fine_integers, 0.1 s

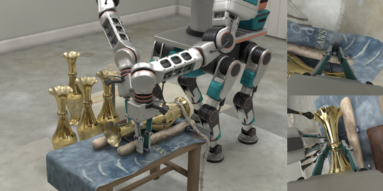R 652 210 370, 33 55 -77, -3 -81 -59, 49. L 688 299 328, 0 0 -100, 100 1 0, 21. Camera 1667 1411 1152, -61 -69 -39, -75 66 0
65152,21042,36979,-24849,1747,-4121,4940,68809,29871,32794,22126,22263,18,2109

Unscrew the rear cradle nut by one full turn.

65136,21035,36990,-24853,1753,-4118,3577,68815,29868,32795,22184,22317,-28,1022
